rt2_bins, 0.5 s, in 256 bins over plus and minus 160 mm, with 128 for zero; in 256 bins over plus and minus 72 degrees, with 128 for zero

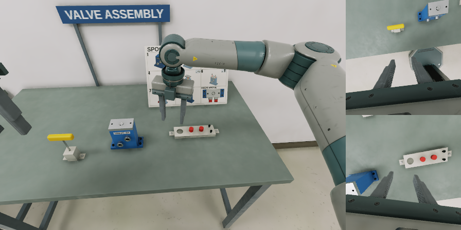R 574 -51 126, 1 0 -100, -34 -94 -1, 60. L 406 323 296, 0 0 -100, -2 -100 0, 48. Camera 138 -6 558, 72 -7 -69, -10 -99 0

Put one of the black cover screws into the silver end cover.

0 132 27 104 128 128 212 136 128 128 128 128 128 128 159
